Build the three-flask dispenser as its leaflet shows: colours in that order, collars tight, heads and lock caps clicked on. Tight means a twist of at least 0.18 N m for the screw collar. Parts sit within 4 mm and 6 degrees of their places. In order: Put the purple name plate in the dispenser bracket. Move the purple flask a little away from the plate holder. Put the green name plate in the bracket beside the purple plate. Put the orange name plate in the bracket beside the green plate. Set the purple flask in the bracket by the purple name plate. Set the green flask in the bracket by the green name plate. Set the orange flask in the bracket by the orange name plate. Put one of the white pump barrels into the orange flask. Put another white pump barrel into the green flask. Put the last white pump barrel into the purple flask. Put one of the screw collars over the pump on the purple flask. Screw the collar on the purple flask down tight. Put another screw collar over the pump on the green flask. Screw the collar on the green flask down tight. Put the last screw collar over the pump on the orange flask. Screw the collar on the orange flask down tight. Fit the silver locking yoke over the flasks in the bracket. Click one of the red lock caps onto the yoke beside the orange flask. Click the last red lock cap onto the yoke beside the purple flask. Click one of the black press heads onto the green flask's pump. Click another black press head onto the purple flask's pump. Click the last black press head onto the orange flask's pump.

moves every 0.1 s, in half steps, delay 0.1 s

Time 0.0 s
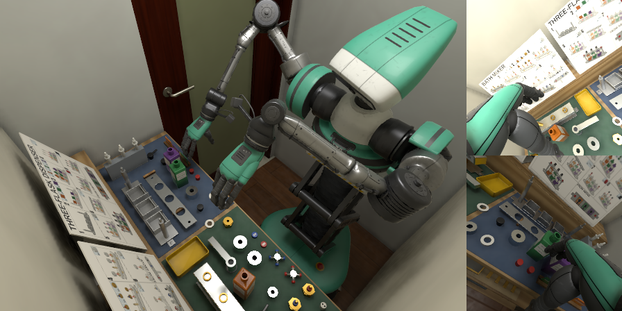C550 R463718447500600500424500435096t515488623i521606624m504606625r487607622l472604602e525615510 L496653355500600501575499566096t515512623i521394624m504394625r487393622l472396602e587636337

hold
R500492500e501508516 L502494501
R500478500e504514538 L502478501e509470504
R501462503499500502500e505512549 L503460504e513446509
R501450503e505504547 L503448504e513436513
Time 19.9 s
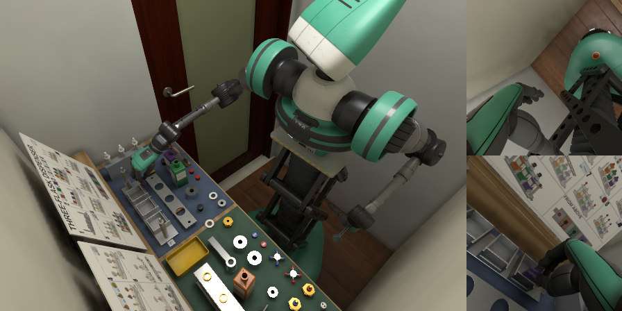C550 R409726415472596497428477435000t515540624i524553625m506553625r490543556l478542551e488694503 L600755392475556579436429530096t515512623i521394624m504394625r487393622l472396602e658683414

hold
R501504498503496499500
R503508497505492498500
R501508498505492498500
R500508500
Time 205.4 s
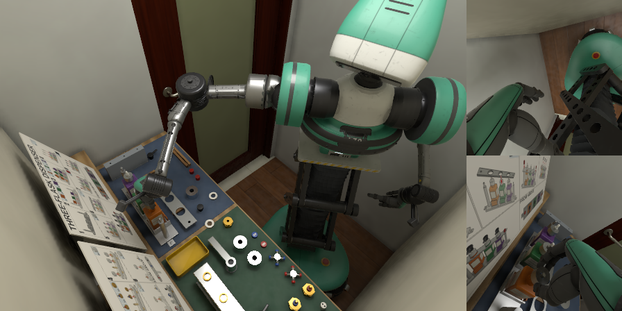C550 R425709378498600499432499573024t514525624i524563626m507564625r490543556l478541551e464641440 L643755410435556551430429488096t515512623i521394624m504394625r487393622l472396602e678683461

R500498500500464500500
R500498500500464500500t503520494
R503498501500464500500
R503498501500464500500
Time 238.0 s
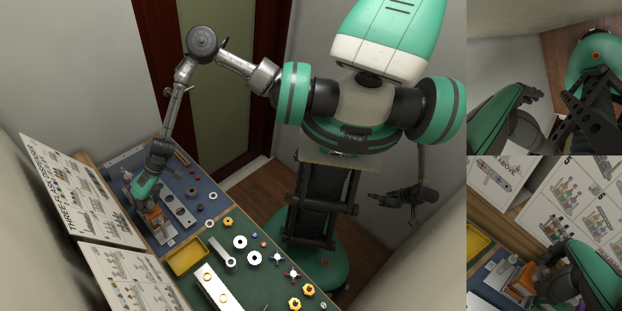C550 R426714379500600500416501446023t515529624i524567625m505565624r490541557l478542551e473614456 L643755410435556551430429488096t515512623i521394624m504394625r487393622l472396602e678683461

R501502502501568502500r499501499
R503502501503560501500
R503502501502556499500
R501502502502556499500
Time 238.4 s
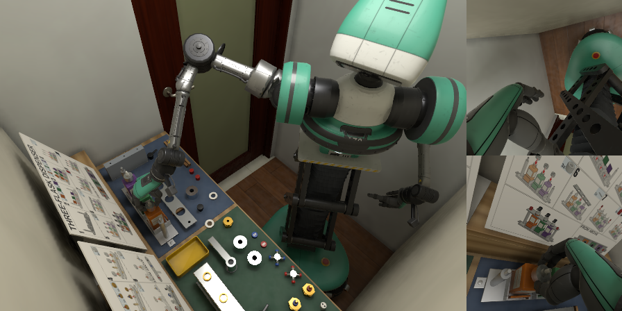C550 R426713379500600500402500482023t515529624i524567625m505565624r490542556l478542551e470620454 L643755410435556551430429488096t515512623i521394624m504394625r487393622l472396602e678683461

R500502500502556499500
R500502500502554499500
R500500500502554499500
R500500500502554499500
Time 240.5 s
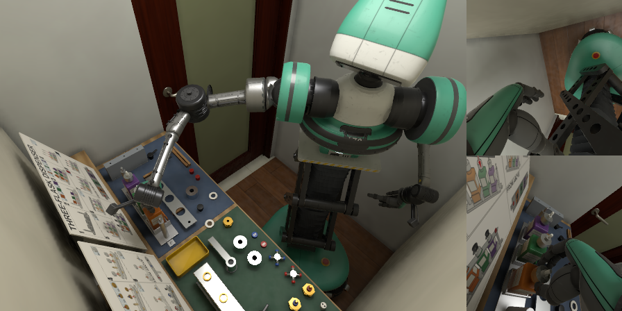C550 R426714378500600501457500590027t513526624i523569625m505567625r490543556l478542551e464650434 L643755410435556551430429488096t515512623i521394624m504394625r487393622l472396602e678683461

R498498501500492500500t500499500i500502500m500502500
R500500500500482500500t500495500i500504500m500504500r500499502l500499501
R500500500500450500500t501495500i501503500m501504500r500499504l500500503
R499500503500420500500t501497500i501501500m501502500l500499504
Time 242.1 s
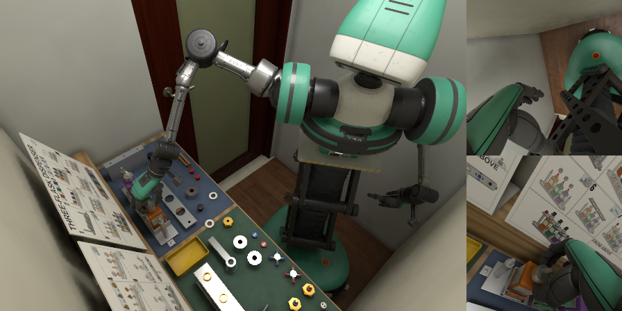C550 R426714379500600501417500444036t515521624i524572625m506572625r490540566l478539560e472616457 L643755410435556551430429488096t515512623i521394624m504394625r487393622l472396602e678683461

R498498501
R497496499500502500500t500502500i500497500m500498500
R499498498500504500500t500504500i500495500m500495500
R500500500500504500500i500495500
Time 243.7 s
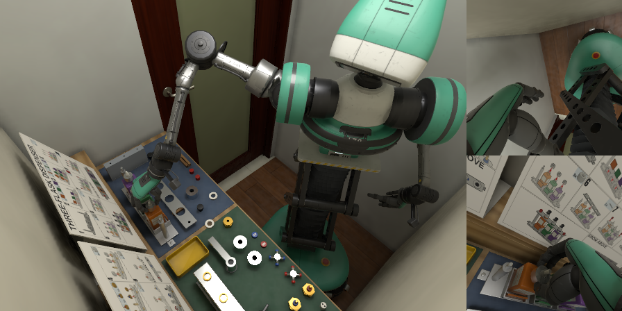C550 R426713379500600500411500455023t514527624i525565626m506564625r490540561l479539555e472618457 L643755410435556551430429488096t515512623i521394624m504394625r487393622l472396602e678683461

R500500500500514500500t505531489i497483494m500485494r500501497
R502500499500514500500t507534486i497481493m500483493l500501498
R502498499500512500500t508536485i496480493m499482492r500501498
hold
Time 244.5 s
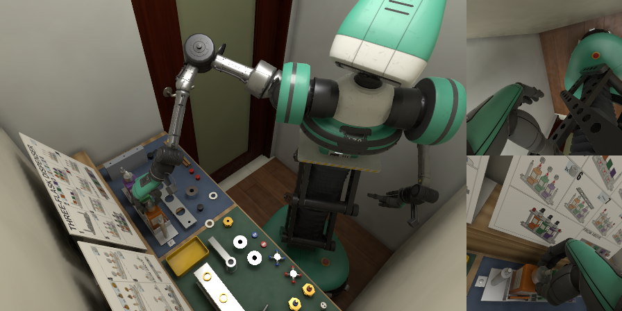C550 R426713378500600500406500467023t511527624i524565626m505565625r490542557l478541551e471620456 L643755410435556551430429488096t515512623i521394624m504394625r487393622l472396602e678683461

R501500502500506500500
R500500500500500500500
hold
Rt511536484i497480492
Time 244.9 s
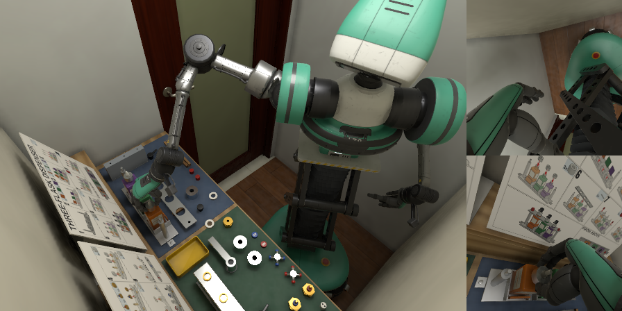C550 R426713378500600500405500468023t512527624i524565626m505564625r490542556l478542551e471620456 L643755410435556551430429488096t515512623i521394624m504394625r487393622l472396602e678683461

hold
hold
R501498502500510500500
R501498502500518500500
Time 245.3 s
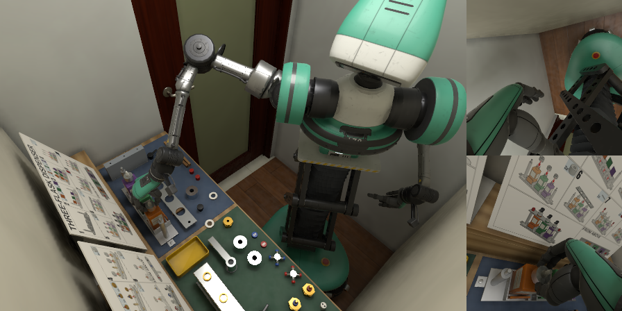C550 R426713378500600500404500471022t513527624i524565626m505565625r490542556l478542551e471620456 L643755410435556551430429488096t515512623i521394624m504394625r487393622l472396602e678683461

R501498502500514500500
hold
hold
R501498502500508500500t512536484
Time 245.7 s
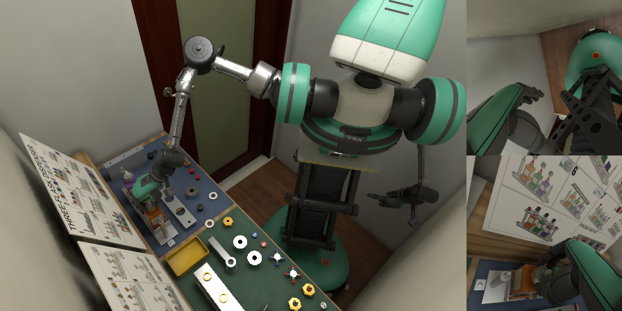C550 R426713378500600500403500476022t512527624i524565626m505565625r490542556l478542551e470621455 L643755410435556551430430488096t515512623i521394624m504394625r487393622l472396602e678683461

R501498502502514499500
hold
hold
R503498501500502500500
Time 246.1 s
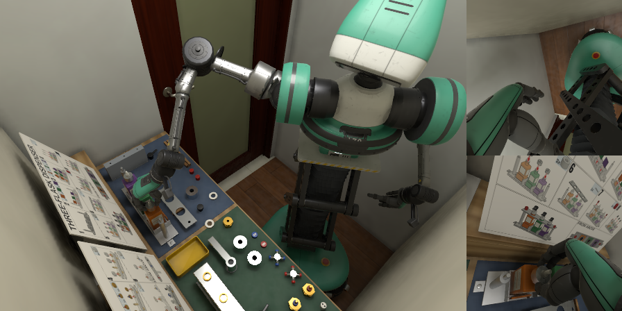C550 R426713379501600501402501481022t514528624i524566626m505563625r490542556l478542551e470621455 L643755410435556551430430488096t515512623i521394624m504394625r487393622l472396602e678683461

Ri496478491
hold
Rt508528490i497483494m501487494
R502500499500498500500t503510498i500494499m500496499
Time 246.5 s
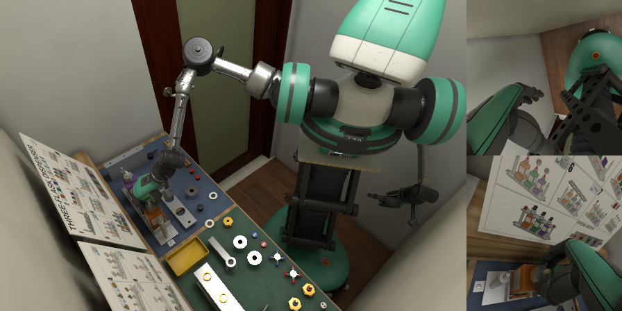C550 R426713379500600500402501482022t514528624i523566625m505563625r490542556l478542551e470621455 L643755410435556551430430488096t515512623i521394624m504394625r487393622l472396602e678683461

R502500499500496500500t500499500i501500500m500501500
R502500499500494500500t500499500i500501500
R502500499500494500500t500499500i500502500m500502500
R500500500500492500500t500498500i500502500m500502500
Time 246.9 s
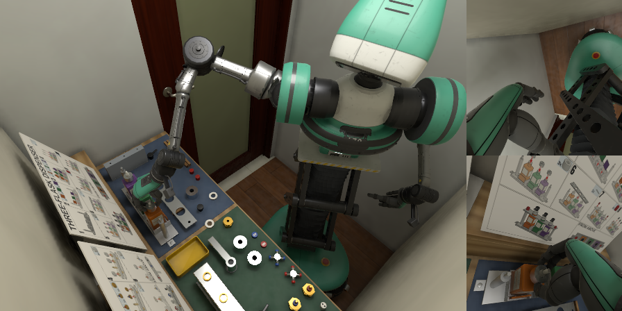C550 R426713378500600500403500477027t514525624i524569626m505565625r490542556l478542551e470621455 L643755410435556551430429488096t515512623i521394624m504394625r487393622l472396602e678683461

R500500500500486500500t500495500i500505500m500506500r500499501l500499501
R500500500500460500500t501495500i499505499m501507500r500499504l500500503
R498498501499438498500t501497500i499503499m501505500l500499504
R498496501497454499500t501500500i499500500r500499507l501497504
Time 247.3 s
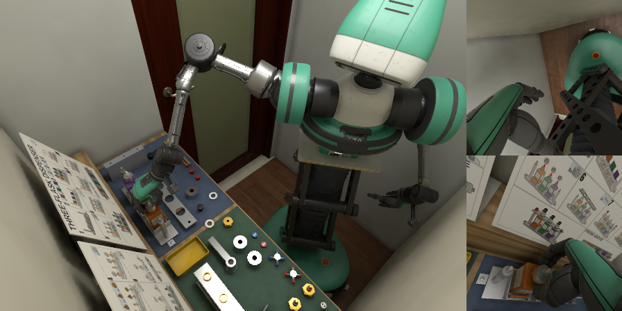C550 R426713379501600501415501448037t514521624i524573625m506572625r490541560l478541554e472617457 L643755410435556551430429488096t515512623i521394624m504394625r487393622l472396602e678683461

R500496500498482501500i500499500l501498505
R500500500r500499505
Rr500500502
Rr500500501l500500502
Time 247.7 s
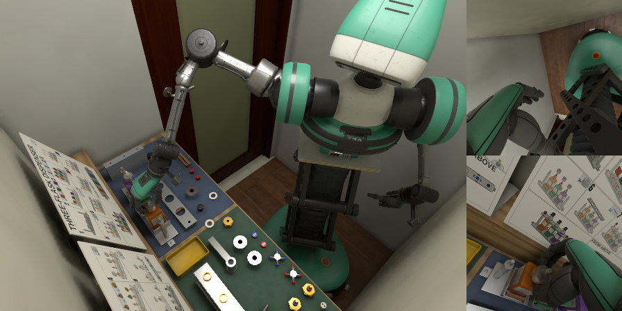C550 R426713378500600500416500445036t515521624i524572625m506572625r490540565l478539559e472616457 L643755410435556551430429488096t515512623i521394624m504394625r487393622l472396602e678683461

R500500500500502500500r500500501
R498502501t500502500i500498500m501498500
R497500499500504500500t500504500i500496500m501495500
Rt500504500i500496500
R500500500500504500500t500504500i500496500m500495500
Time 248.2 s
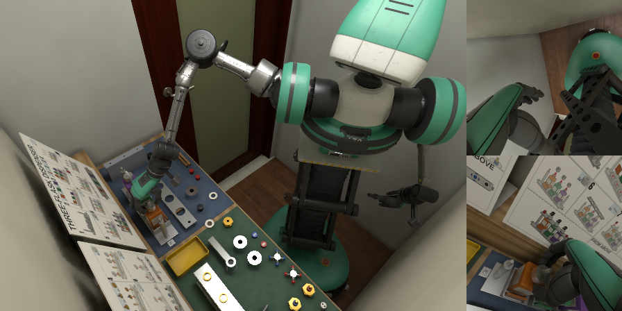C550 R425714378500600500415500447031t515524624i524569625m507569625r490540566l478539560e472617457 L643755410435556551430429488096t515512623i521394624m504394625r487393622l472396602e678683461

R500500500t500504500i500496500m500495500
R500500500500502500500t500499500i500498500m499500500
R500500500500504500500t501513497i499495499m499494498r500500499l501500499
Rt503527491i498488497m499488495r500500497l501500497
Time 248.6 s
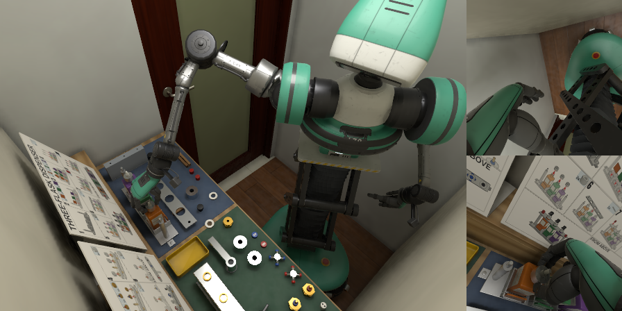C550 R425714378500600500414500449028t515524624i524567625m506567626r490540566l478539560e472617457 L643755410435556551430429488096t515512623i521394624m504394625r487393622l472396602e678683461

R500500500500504500500t504537485i498483494m499483492
Ri498482493r500500497l501500497
R500498500500504500500t504535485i497480493m500482492r500500497l501501497
R500498500500508500500
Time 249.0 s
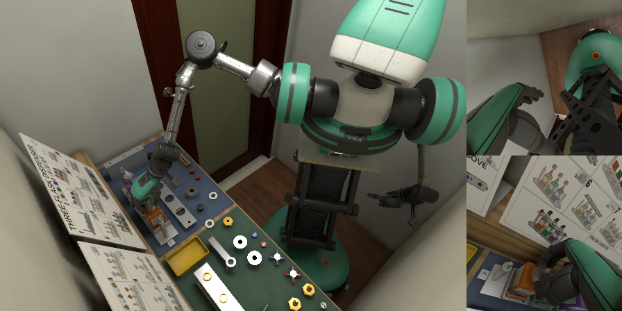C550 R425714379500600500413500451023t514528624i524566625m505565625r490540563l479539556e472617457 L643755410435556551430429488096t515512623i521394624m504394625r487393622l472396602e678683461

R502498499500510500500r500500497l500500498
R502500499500512500500r500500497l500500498
R500500500500514500500
R500498500500514500500r500501497l500501498
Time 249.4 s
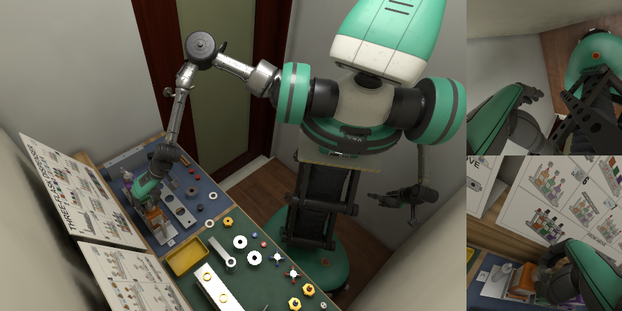C550 R425714379500600500409500458023t514528624i524566625m506565625r490540559l479540554e471618457 L643755410435556551430429488096t515512623i521394624m504394625r487393622l472396602e678683461

R500498500500514500500
R500500500500514500500
R500500500502516499500
R500498500502516499500t509535485r499501499l500501499
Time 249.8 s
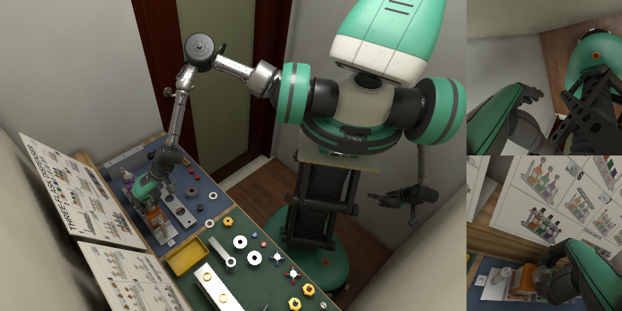C550 R425714378501600500405501469022t511528624i524565625m506566625r490541557l479541552e471620456 L643755410435556551430429488096t515512623i521394624m504394625r487393622l472396602e678683461

R500498500500518500500
R500500500500516500500
R500500500500500500500t512535485r500502499
hold
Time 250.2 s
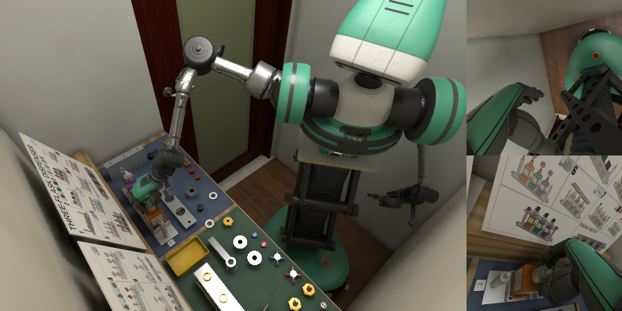C550 R425714378501600500403501476022t509528623i524565625m506566625r490542556l478542551e470621455 L643755410435556551430429488096t515512623i521394624m504394625r487393622l472396602e678683461

hold
Rt513536485
hold
hold
R501498502500508500500t514536484
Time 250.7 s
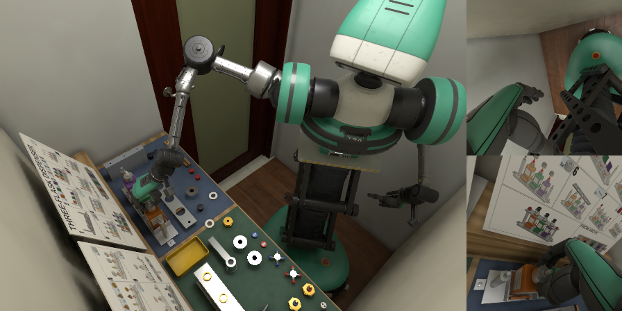C550 R425714378501600500403501475022t510528624i524565625m506566625r490543556l478542551e470621455 L643755410435556551430429488096t515512623i521394624m504394625r487393622l472396602e678683461

R499498503500516500500
R499498503500516500500
R500498500500510500500
hold
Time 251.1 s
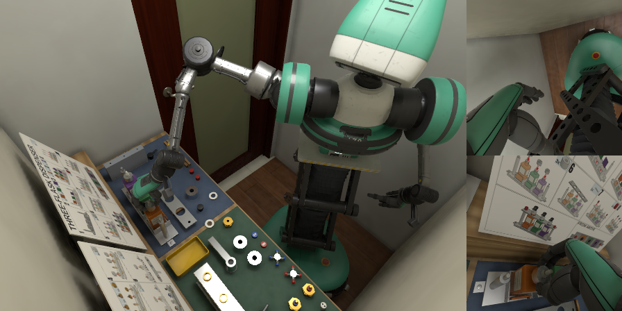C550 R426714378500600500402500483022t510528624i524565625m506566625r490543556l478542551e470622455 L643755410435556551430429488096t515512623i521394624m504394625r487393622l472396602e678683461

Rt515536483m499481491
Rt515535485m499482492
R499500503500498500500t508518495i498492498m499491497
R501500502500488500500t499500500i499500500m499500500
R501502502502486499500t500499500i500501500m500501500
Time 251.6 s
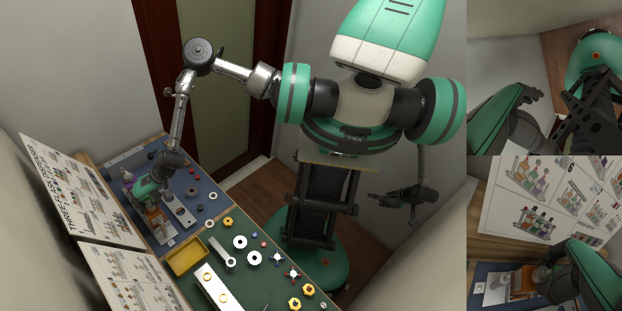C550 R426713378500600500402500478024t510527624i524565625m506566625r490543556l478542551e470621455 L643755410435556551430429488096t515512623i521394624m504394625r487393622l472396602e678683461

R500502500502490499500t500499500i500502500m500501500
R498502501500492500500t501499500i500502500m501502500
R500500500t500497500i500503500m500503500
R500500500500496500500t502491500i500509500m500509500r500499502l501498502
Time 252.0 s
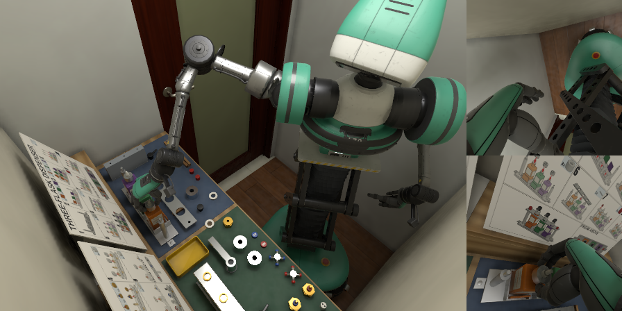C550 R425714379501600500404501472028t510525624i524568625m507569626r490543556l478542551e470620455 L643755410435556551430429488096t515512623i521394624m504394625r487393622l472396602e678683461

R502498499500496500500t503492500i499509500m500507500r500498506l501498505
R500486500500500500500t504495500i499506500m500504500r500498504l500499504
R500468500500508500500i499500500r500497504l500499503
R500454500500516500500t502501500r500498504l500500502
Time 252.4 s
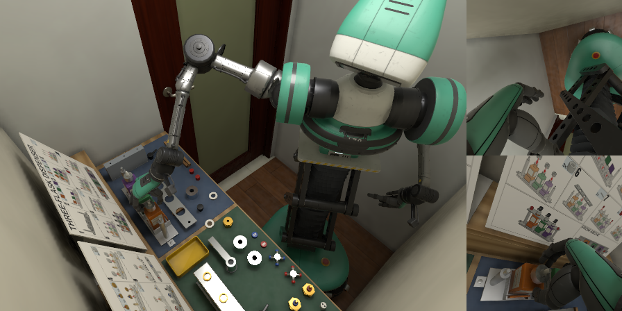C550 R425712379501600501404501472044t514517624i524577625m506576626r490541560l478540555e471619456 L643755410435556551430429488096t515512623i521394624m504394625r487393622l472396602e678683461

R502450499500518500500t501500500i500499500m500501500
R515454490t500494500i500506500m500506500l501500502
R537462479500498500500t500493500i500508500m500507500r500500502
R558474467500484500500r500501502l500500502
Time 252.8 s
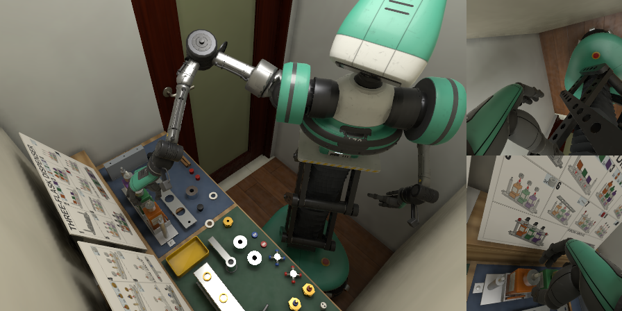C550 R428702377500600500402500481049t515515624i523578625m506579626r490539564l479539557e472617457 L643755410435556551430429488096t515512623i521394624m504394625r487393622l472396602e678683461

R575484458500474500500l500500502
R581490456500468500500
R580492457500466500500
R576496459499464498500
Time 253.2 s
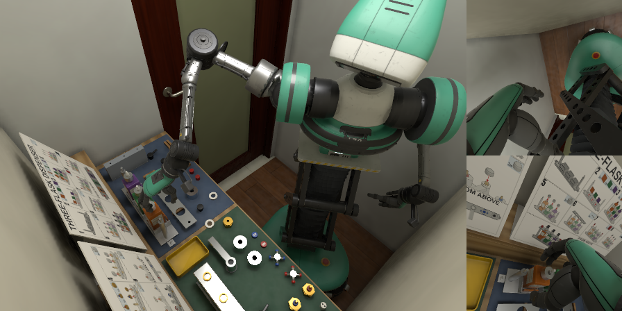C550 R445698367500600500409500459057t515511624i523583625m506583626r490540566l479539559e472617457 L643755410435556551430429488096t515512623i521394624m504394625r487393622l472396602e678683461

R573500462499464498500
R570500464500464500500
R565498465500464500500
R564498463499464498500
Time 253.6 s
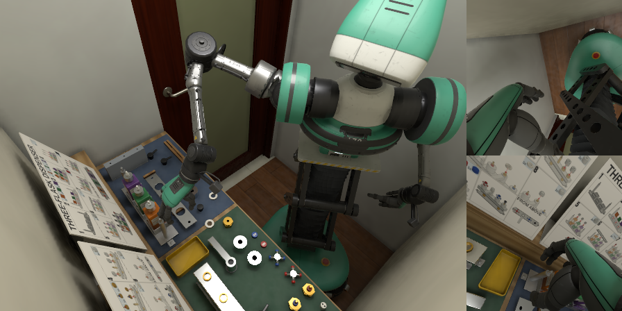C550 R459698360500600500421500439057t515511624i523583625m506583626r490540566l479539559e470620455 L643755410435556551430429488096t515512623i521394624m504394625r487393622l472396602e678683461

R563498464499464498500
R565498464500464500500
R567498463500466500500
R570496461500466500500
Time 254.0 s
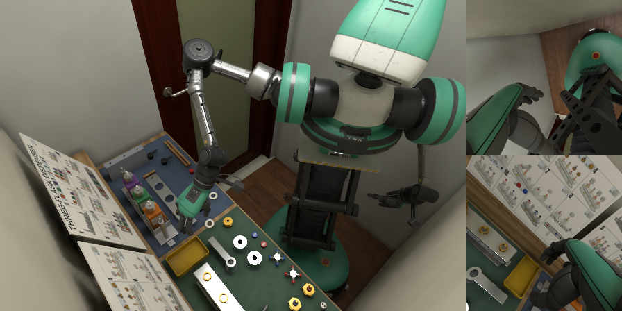C550 R474698351500600500442500418057t515511624i523583625m506583626r490540566l479539560e468625451 L643755410435556551430429488096t515512623i521394624m504394625r487393622l472396602e678683461

R572496460498464501500
R575496458498466501500
R579498455498470501500
R569498459499476498500
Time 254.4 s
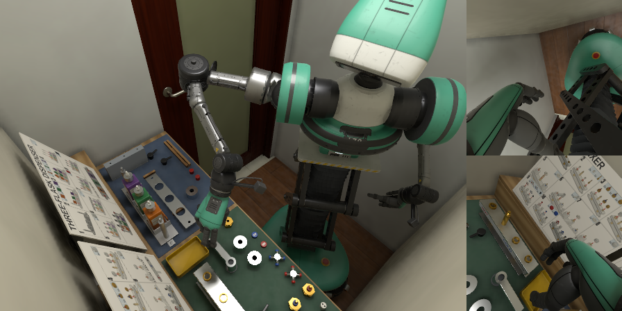C550 R488697343499600500462500408057t515511624i523583625m506583626r490540566l479539560e464638442 L643755410435556551430429488096t515512623i521394624m504394625r487393622l472396602e678683461

R552498469499484498500
R529498482500490500500
R513500494
hold
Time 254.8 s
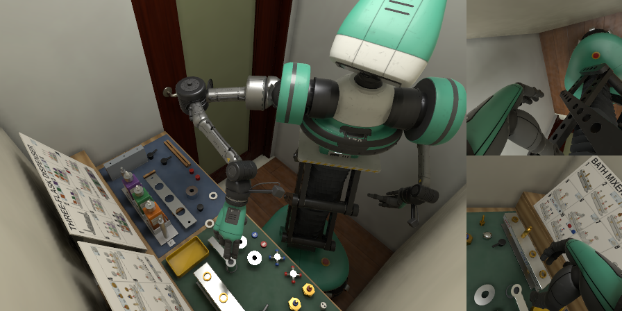C550 R498697337499600500472500404057t515511624i523583625m506583626r490540566l479539560e464646436 L643755410435556551430429488096t515512623i521394624m504394625r487393622l472396602e678683461

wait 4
R500500500
hold
hold
B500500499
B500498492
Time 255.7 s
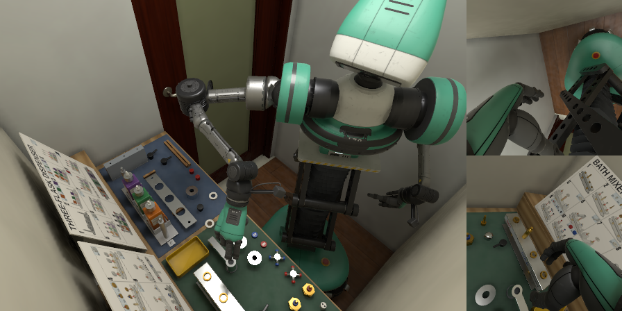C550 R498697337499600500472500404057t515511624i523583625m506583626r490540566l479539560e464646436 L643755410435556551430429488096t515512623i521394624m504394625r487393622l472396602e678683461

B500494480
B501490466
R496502501 B501487454
B501484444
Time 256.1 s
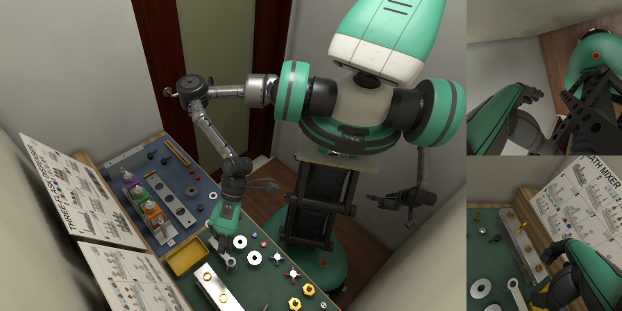C550 R489697344499600500465499406057t515511624i523583625m506583626r490540566l479539560e462646449 L639755407438556555430429493096t515512623i521394624m504394625r487393622l472396602e677683454

B501482436
B501481429
B500480425
B500479424
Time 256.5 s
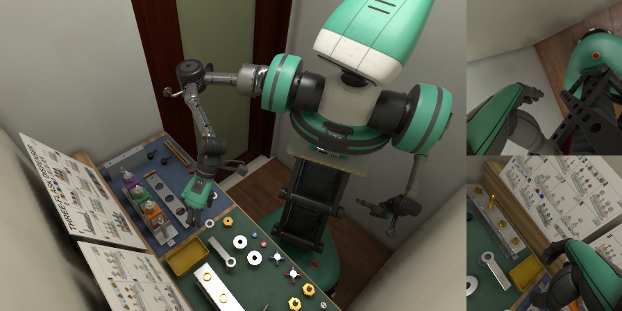C550 R467697367499600500448500415057t515511624i523583625m506583626r490540566l479539560e461646477 L627755400451556567429429507096t515512623i521394624m504394625r487393622l472396602e673683437

B501479426
B501480430
B501482436
B501485445
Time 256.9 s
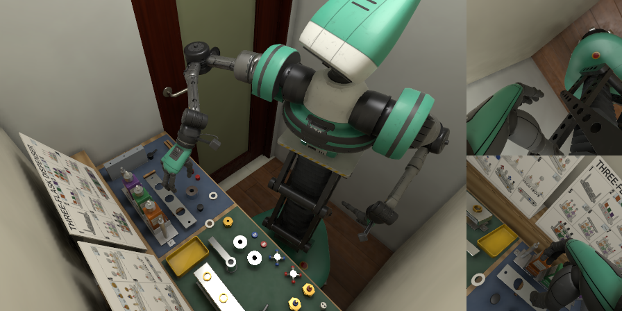C550 R449697398500600500430500428057t515511624i523583625m506583626r490540566l479539560e466646505 L611755395466556576433430522096t515512623i521394624m504394625r487393622l472396602e665683422

B501488456
B500491468
B500495481
hold
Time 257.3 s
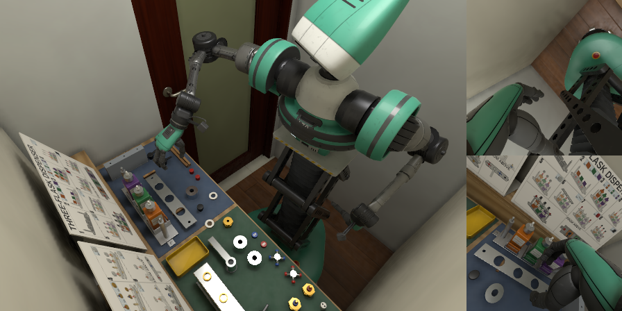C550 R442697416500600500422500437057t515511624i523583625m506583626r490540566l479539560e471646518 L603755394476556579436430530096t515512623i521394624m504394625r487393622l472396602e660683415

hold
hold
hold
hold
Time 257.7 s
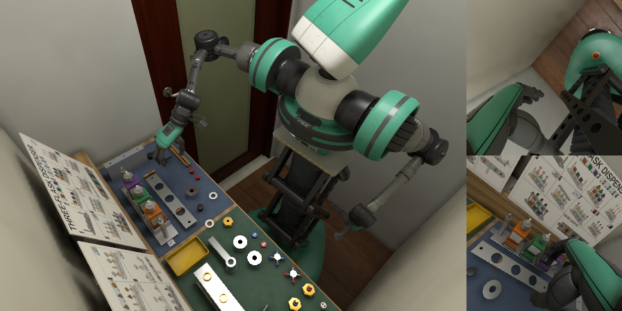C550 R442697416499600500422500437057t515511624i523583625m506583626r490540566l479539560e471646518 L603755393476556579436429530096t515512623i521394624m504394625r487393622l472396602e660683415

R495520496t500503500i500498500m500498500
R493540491t500508500i500493500m500492500
R488562485500498500500t500513500i500488500m500488500
R485574482t500511500i500488500m500487500
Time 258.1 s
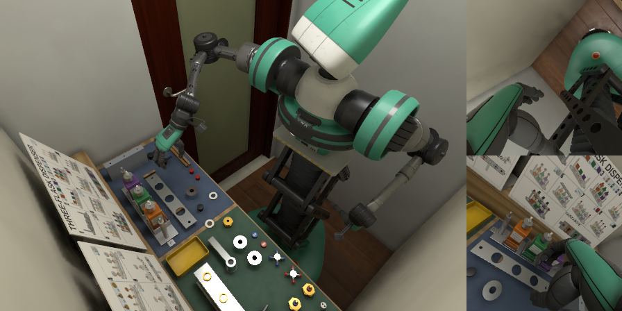C550 R440703416499600500422500437048t515516624i523579625m506578626r490540566l479539560e470651516 L603755393476556579436429530096t515512623i521394624m504394625r487393622l472396602e660683415

R484582479t500510500i500489500m500494500
R484584479499498502500t500502500i500495500m500494499
R483582481t500502500i500496500m500497500
R485576482i500499500m500499500
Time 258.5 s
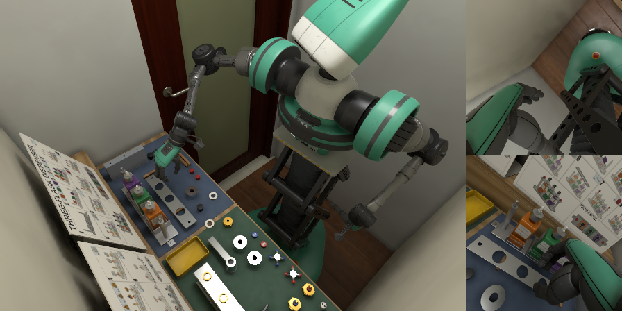C550 R437721411499600500423500436027t515526624i523567625m506567625r490540566l479539560e469662510 L603755393476556579436429530096t515512623i521394624m504394625r487393622l472396602e660683415

R490558486500498500500t501508499i500495499m500496499r500500499l500500499
R493540491t500501500i500499500m500499500r499500500l501500500
R495520496t501506499i500496499m500496499r500500499
Rt500498501i500502501m500501501r500500501l500500501
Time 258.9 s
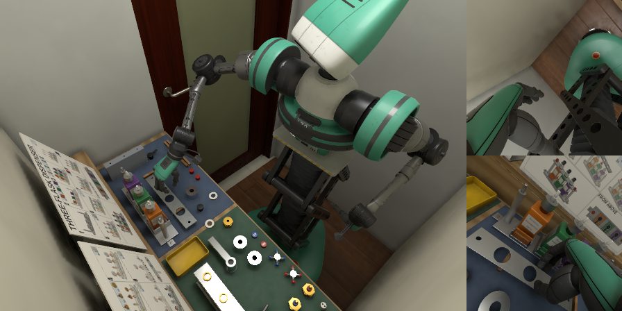C550 R435733409500600501424500435020t515529624i523564625m506565625r490540566l479539559e470668507 L603755393476556579436429530096t515512623i521394624m504394625r487393622l472396602e660683415

Ri500502500m500501500
hold
hold
hold
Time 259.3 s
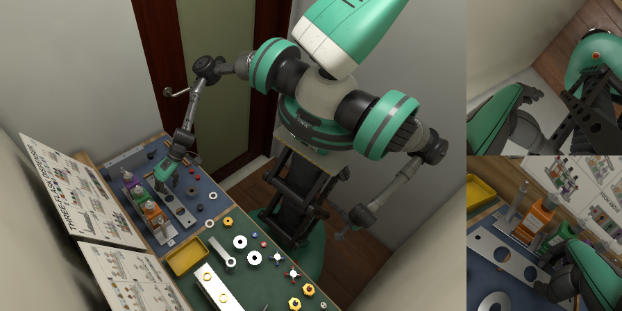C550 R435733409499600500424500435022t515528625i523565625m506565625r490540567l478539560e470668507 L603755393476556579436429530096t515512623i521394624m504394625r487393622l472396602e660683415

R504516501
R506534502
R506542502
R504540501
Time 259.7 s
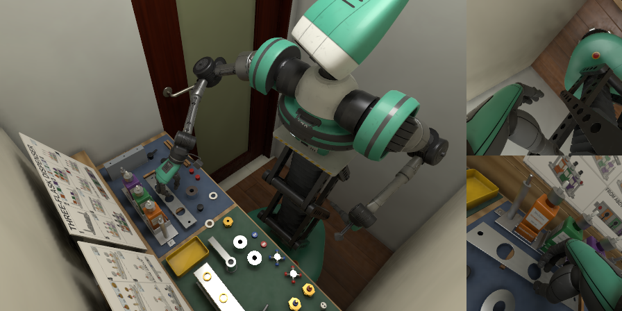C550 R436738409499600501424500435023t515528625i523566625m506565625r490540567l478539560e471670507 L603755393476556579436429530096t515512623i521394624m504394625r487393622l472396602e660683415

R504536501
R501530503
R505516504
R512504509
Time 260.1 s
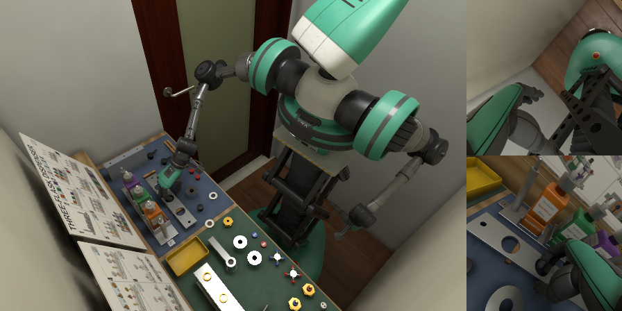C550 R437745409499600500424500435023t515528625i523566625m506565625r490540567l478539560e472672506 L603755393476556579436429530096t515512623i521394624m504394625r487393622l472396602e660683415

R513500511
R511498510t500498499i500503500m500503500
R506494507t500492499i500508500m500509500
R501490503t500487500i500513500m500513500
